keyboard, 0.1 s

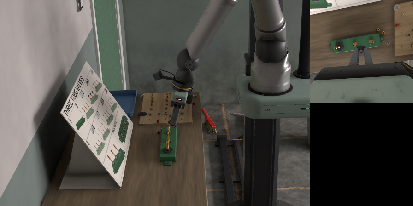R 19 800 1573, -24 97 3, 12 0 99, 15. Base. Camera 893, -2 42 91, 100 6 0

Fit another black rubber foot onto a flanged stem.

> a6 r2 s6 j1 x4
